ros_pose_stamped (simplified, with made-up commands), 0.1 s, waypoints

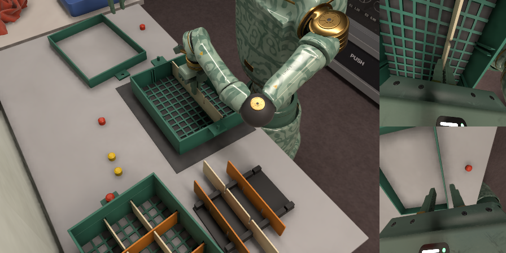R 512 -424 149, 0 -1 -100, -96 -27 1, 34. L 410 39 58, 0 0 -100, -100 -8 0, 3. Base. Camera 833 782 935, -29 -55 -79, -88 47 0
right_pose: {position: {x: 0.5115, y: -0.4239, z: 0.1488}, orientation: {x: 0.796, y: -0.605, z: 0.002, w: 0.005}}
right_gripper: {position: 0.0343}
left_pose: {position: {x: 0.4104, y: 0.0385, z: 0.0582}, orientation: {x: 0.733, y: -0.680, z: 0.001, w: 0.001}}
left_gripper: {position: 0.0034}
base: {forward: 0.0000, left: 0.0000, turn_left: 0.000}

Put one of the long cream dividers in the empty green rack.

right_pose: {position: {x: 0.5111, y: -0.4246, z: 0.1479}, orientation: {x: 0.796, y: -0.605, z: 0.002, w: 0.005}}
left_pose: {position: {x: 0.4105, y: 0.0380, z: 0.0565}, orientation: {x: 0.737, y: -0.675, z: -0.002, w: 0.000}}
left_gripper: {position: 0.0000}
base: {forward: -0.0001, left: 0.0001, turn_left: 0.000}
